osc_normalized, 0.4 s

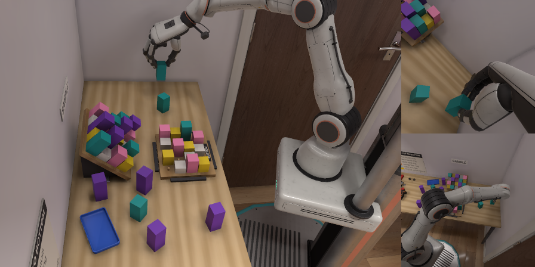R 702 -268 163, 11 -14 -98, 91 42 4, 30, tips 21 40 176, 34 91 178, 9 92 178, -14 60 80, -31 60 72. Base. Camera 381 932 892, 8 -75 -66, -97 -20 12

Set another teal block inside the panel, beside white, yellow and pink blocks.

[-0.099, 0.004, 0.098, 0.001, 0.010, -0.068, 0.78, 0.000, 0.000, 0.000, 0.000, 0.000, 0.000, 0.000, 0.000, 0.000, 0.000, 0.000, 0.000, 0.000, 0.000, 0.000, 0.000, 0.000, 0.000]
